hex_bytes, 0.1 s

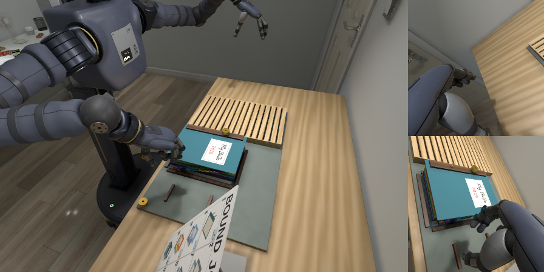R -115 450 426, 1 100 0, 89 -1 46, 40, tips 15 19 124, 24 74 125, 6 74 125, -10 40 66, -22 39 59. L 189 329 1038, 0 100 0, -96 0 29, 96, tips 15 12 123, 21 -106 124, 4 -106 125, -12 -107 122, -28 -104 102. Base. Camera 578, -1 65 76, 100 2 0

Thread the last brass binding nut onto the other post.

7E270984D7FC7FD66E95C800800800800800800800800800800800800800800800800800800800800800000800800800800800800800800800800800800800800800800800800
